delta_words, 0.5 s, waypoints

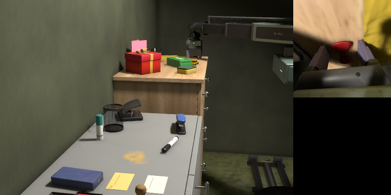R 310 317 2342, 1 100 0, -94 1 34, 70. Base. Camera 1286, 0 25 97, 100 0 0

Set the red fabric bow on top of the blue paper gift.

R up 1 close 40
